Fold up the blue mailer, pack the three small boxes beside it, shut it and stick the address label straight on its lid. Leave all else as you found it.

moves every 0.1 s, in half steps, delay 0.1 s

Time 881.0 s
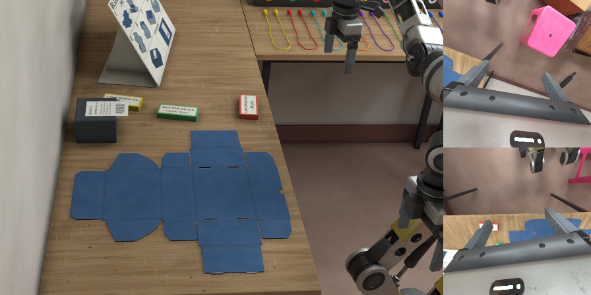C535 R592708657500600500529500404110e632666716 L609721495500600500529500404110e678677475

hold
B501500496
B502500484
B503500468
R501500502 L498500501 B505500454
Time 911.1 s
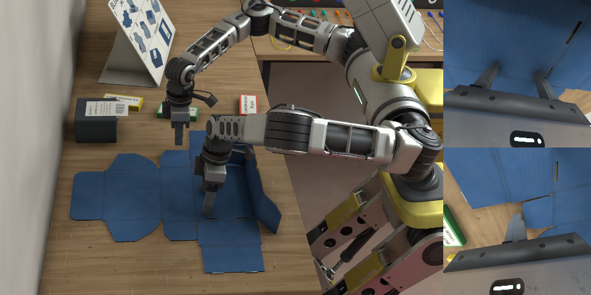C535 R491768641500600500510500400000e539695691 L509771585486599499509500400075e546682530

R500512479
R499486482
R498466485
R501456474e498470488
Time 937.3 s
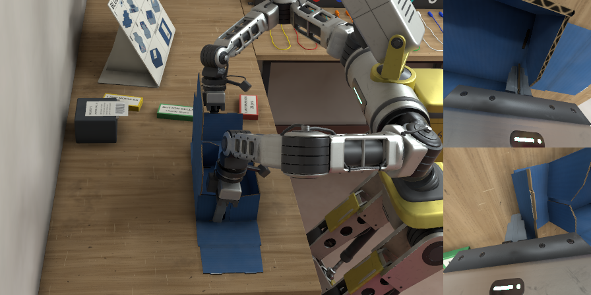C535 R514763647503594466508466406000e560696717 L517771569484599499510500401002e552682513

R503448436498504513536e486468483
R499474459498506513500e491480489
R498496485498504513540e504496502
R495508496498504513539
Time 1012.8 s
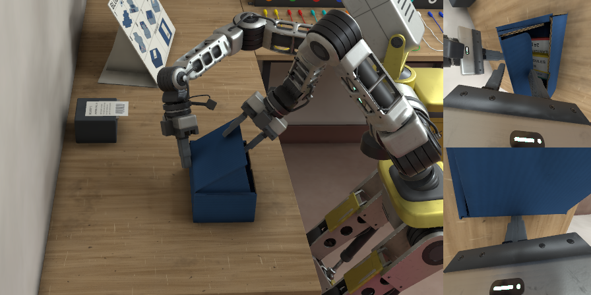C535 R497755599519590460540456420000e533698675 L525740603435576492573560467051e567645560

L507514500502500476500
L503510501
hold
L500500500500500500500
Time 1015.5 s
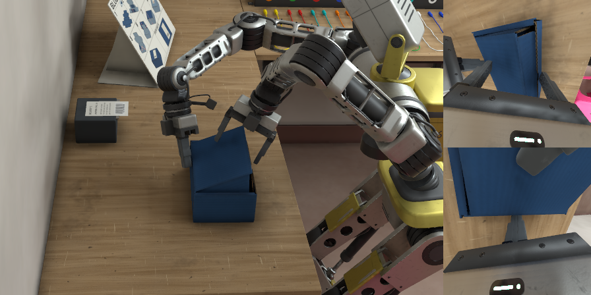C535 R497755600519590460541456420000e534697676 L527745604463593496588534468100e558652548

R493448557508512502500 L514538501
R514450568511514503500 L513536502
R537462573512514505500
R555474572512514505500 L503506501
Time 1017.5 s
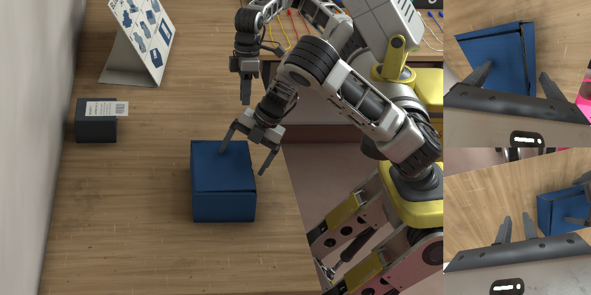C535 R533737649502598482512482402024e568686721 L531754604463593496588534468100e556655553

L500514500
L500512500
hold
hold
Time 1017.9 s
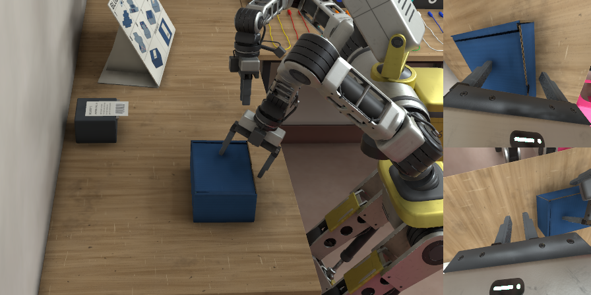C535 R533737649502598482512482402024e568686721 L530755604461592496588536468100e556655554

L502496499
L504476500
L507440500
L512418500
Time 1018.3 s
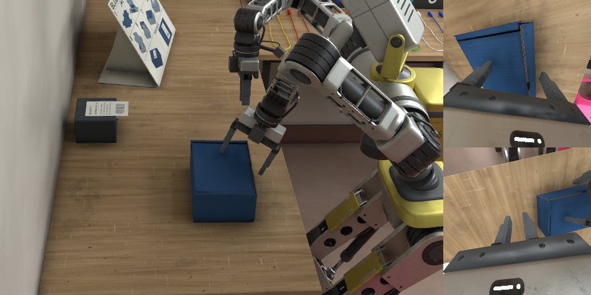C535 R533737649502598482512482402024e568686721 L531752604463593496588534468100e557654553

L509442500
hold
hold
hold
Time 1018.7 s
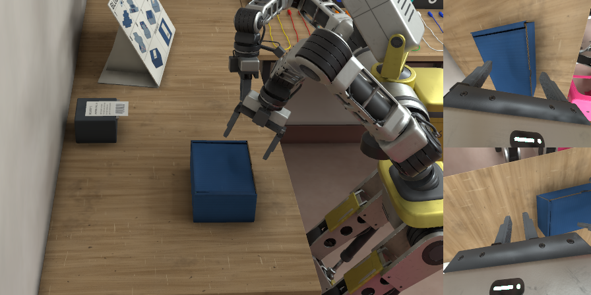C535 R533737649502598482512482402024e568686721 L532742604463593496588534468100e561649548

hold
R501502497496502498500
R505506493482508492500e518506511
R505506485464518486500e535510521
R500502479449530483500e548522528
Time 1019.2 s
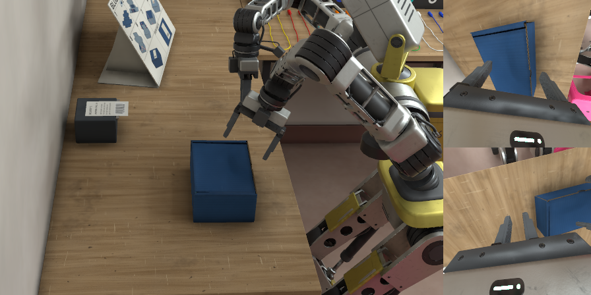C535 R534738649504597477508476403024e570686722 L532742604463593496588534468100e561649548

R487494477437540483500e560534532
R469484486429550485500e572538533
R451478498429556488500e570540527
R440480516437558490500e565542521
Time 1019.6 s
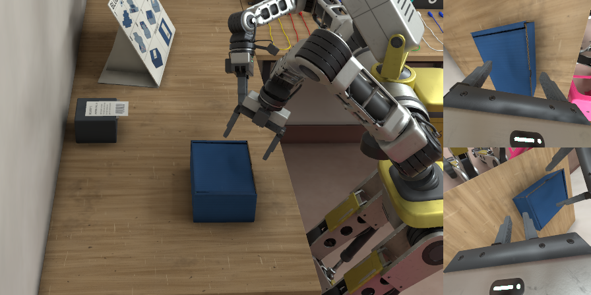C535 R531736644502576435477437426024e583693729 L532742604463593496588534468100e561649548

R442486528450554494500
R454492529466542497500
R474496519480524498500
R491500508
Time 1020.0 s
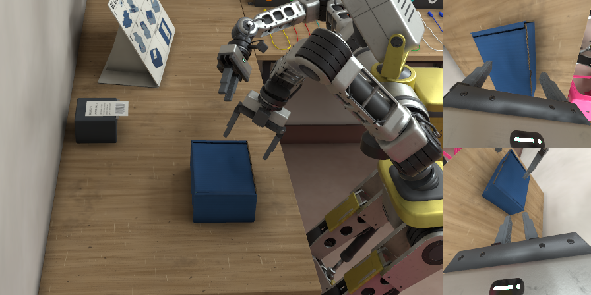C535 R519733649475546415452417470024e595701732 L532742604463593496588534468100e561649548

hold
hold
hold
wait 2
R502498499
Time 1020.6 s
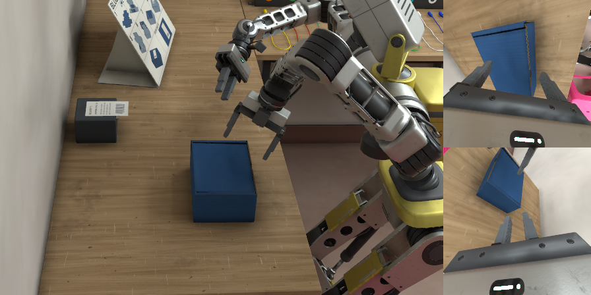C535 R518733650472543414451417474024e596701732 L532742604463593496588534468100e561649548

hold
hold
hold
R497500499
R490500499499504503500
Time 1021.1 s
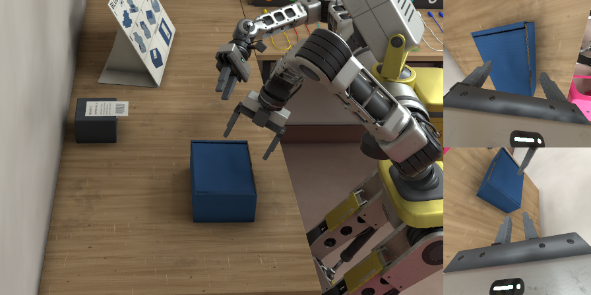C535 R518733650472543414451417474024e596701733 L532742604463593496588534468100e561649548

R477500500500508507500
R463498500499512510500
R448494502501516513500
R436492502501522518500
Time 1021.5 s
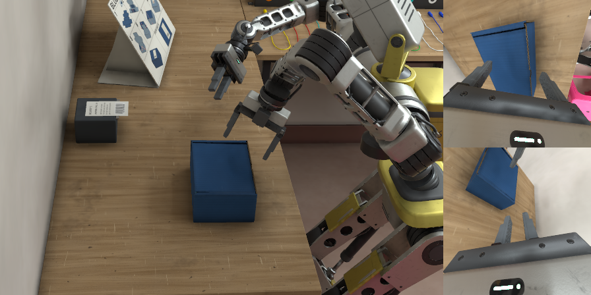C535 R511732650463541416454414478024e594700732 L532742604463593496588534468100e561649548

R428490502500526521500
R420490504500528523500
R413490506499530526500
R413490508500534528500
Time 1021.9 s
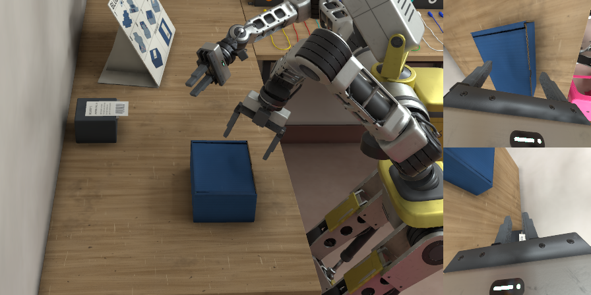C535 R495730651442533426466407486024e587697731 L532742604463593496588534468100e561649548

R415490509500536528500
R421492511499536526500
R427496514498538524500
R437498518498538524500e459524480 Le500502500
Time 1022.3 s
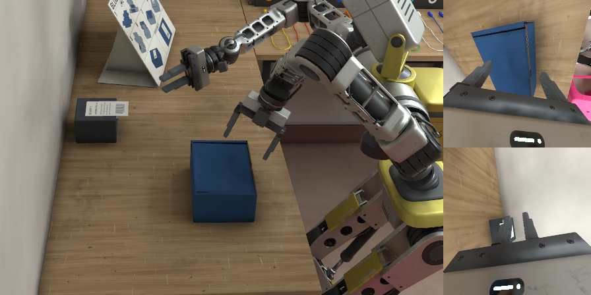C535 R476728653419519444482402493024e577699727 L532742604463593496588534468100e561649548

R447502521498538520500e463530480
R457508522497538515500e465530479
R469512522498534513500e470528480
R476514523499532510500e477528483
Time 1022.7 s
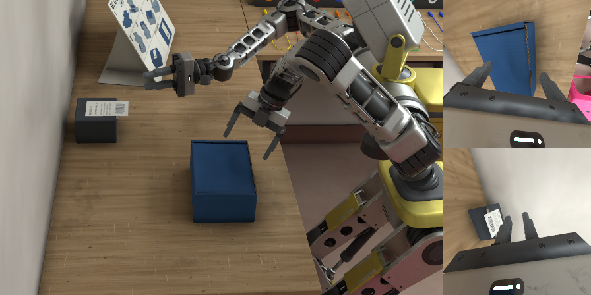C535 R466729657405505469495400498024e568704723 L532742604463593496588534468100e561649548

R484514521500528507500e478526482
R489514518498522504500e486522487
R495510515499516503500e490516490
R498508508499508503500e494510494
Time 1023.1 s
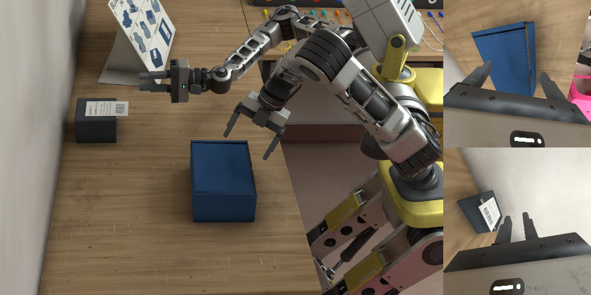C535 R462732662401501488499400500024e564710719 L532742604463593496588534468100e561649548

Re499504498
R500500500500502500500
hold
hold
